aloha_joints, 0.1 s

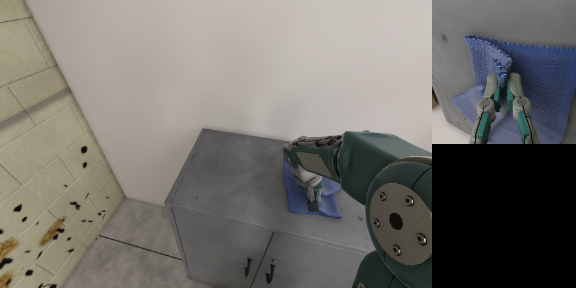R joints -10 13 117 -34 57 24, 441 -20 93, 5 -46 -88, -10 88 -47, 4. Base. Camera 23 178 612, 73 21 -65, 28 -96 0
[-0.173, 0.228, 2.047, -0.588, 0.991, 0.418, 0.06, 0.000, 0.000, 0.000]

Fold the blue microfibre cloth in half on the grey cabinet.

[-0.230, 0.267, 2.066, -0.652, 0.988, 0.534, 0.00, 0.000, 0.000, 0.000]
